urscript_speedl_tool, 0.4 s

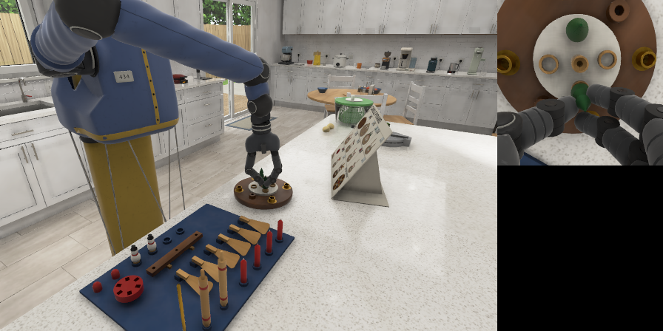R 58 448 863, 9 100 4, 100 -9 4, 1, tips 0 -13 176, 15 16 178, -15 5 175. Base. Camera 530, 0 42 91, 100 0 0

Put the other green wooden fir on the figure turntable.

speedl(in_tool([0.000, 0.001, 0.008, 0.04, -0.02, 0.00]), a=5)
rq_move(255)
set_thumb([0.000, -0.012, 0.006])
set_index([0.000, 0.022, 0.009])
set_middle([0.000, 0.000, 0.000])
set_base([0.000, 0.000, 0.000])
